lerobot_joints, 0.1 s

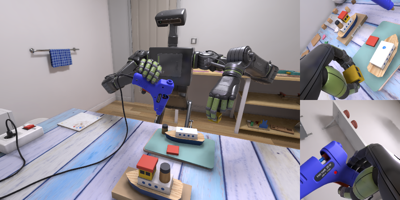R joints 62 18 -62 102 -16 -45 38, 615 55 251, 92 13 -37, 23 58 78, 39, tips 15 13 124, 21 66 125, 4 68 125, -13 70 122, -28 65 109. L joints 74 60 -59 102 76 -72 15, 531 275 138, 0 0 -100, -92 40 0, 30, tips 15 -23 124, 23 -68 125, 6 -67 126, -10 -43 56, -22 -42 51. Torso joints 285. Base. Camera 1061 222 370, -88 -32 -34, -34 94 0
{"right_j1.pos": 62.1, "right_j2.pos": 18.2, "right_j3.pos": -61.9, "right_j4.pos": 102.3, "right_j5.pos": -16.0, "right_j6.pos": -45.0, "right_j7.pos": 38.1, "right_grip.pos": 41, "right_thumb_x.pos": 15.4, "right_thumb_y.pos": 12.7, "right_thumb_z.pos": 124.4, "right_index_x.pos": 20.8, "right_index_y.pos": 65.9, "right_index_z.pos": 124.7, "right_middle_x.pos": 4.0, "right_middle_y.pos": 68.1, "right_middle_z.pos": 125.4, "right_ring_x.pos": -13.0, "right_ring_y.pos": 70.2, "right_ring_z.pos": 122.0, "right_little_x.pos": -27.9, "right_little_y.pos": 65.2, "right_little_z.pos": 108.9, "left_j1.pos": 74.2, "left_j2.pos": 60.5, "left_j3.pos": -59.3, "left_j4.pos": 101.7, "left_j5.pos": 76.0, "left_j6.pos": -71.9, "left_j7.pos": 14.9, "left_grip.pos": 31, "left_thumb_x.pos": 14.9, "left_thumb_y.pos": -23.0, "left_thumb_z.pos": 124.2, "left_index_x.pos": 23.3, "left_index_y.pos": -68.0, "left_index_z.pos": 125.1, "left_middle_x.pos": 6.1, "left_middle_y.pos": -67.1, "left_middle_z.pos": 126.0, "left_ring_x.pos": -10.2, "left_ring_y.pos": -42.7, "left_ring_z.pos": 56.1, "left_little_x.pos": -22.1, "left_little_y.pos": -42.0, "left_little_z.pos": 51.2, "t1.pos": 285.0, "forward.pos": 0.0, "left.pos": 0.0, "turn_left.pos": 0.0}

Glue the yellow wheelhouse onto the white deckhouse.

{"right_j1.pos": 59.7, "right_j2.pos": 24.2, "right_j3.pos": -59.8, "right_j4.pos": 106.8, "right_j5.pos": -20.3, "right_j6.pos": -44.8, "right_j7.pos": 39.8, "right_grip.pos": 25, "right_thumb_x.pos": 15.4, "right_thumb_y.pos": 23.7, "right_thumb_z.pos": 123.4, "right_index_x.pos": 20.8, "right_index_y.pos": 62.9, "right_index_z.pos": 123.7, "right_middle_x.pos": 4.1, "right_middle_y.pos": 64.8, "right_middle_z.pos": 124.3, "right_ring_x.pos": -12.8, "right_ring_y.pos": 67.2, "right_ring_z.pos": 121.3, "right_little_x.pos": -27.8, "right_little_y.pos": 65.1, "right_little_z.pos": 108.9, "left_j1.pos": 75.1, "left_j2.pos": 56.2, "left_j3.pos": -61.4, "left_j4.pos": 105.0, "left_j5.pos": 66.8, "left_j6.pos": -75.5, "left_j7.pos": 31.1, "left_grip.pos": 16, "left_thumb_x.pos": 15.5, "left_thumb_y.pos": -34.9, "left_thumb_z.pos": 121.6, "left_index_x.pos": 22.6, "left_index_y.pos": -64.0, "left_index_z.pos": 124.2, "left_middle_x.pos": 6.3, "left_middle_y.pos": -59.8, "left_middle_z.pos": 123.7, "left_ring_x.pos": -10.5, "left_ring_y.pos": -42.2, "left_ring_z.pos": 55.9, "left_little_x.pos": -21.7, "left_little_y.pos": -42.1, "left_little_z.pos": 51.2, "t1.pos": 286.0, "forward.pos": 0.0, "left.pos": 0.3, "turn_left.pos": 0.0}
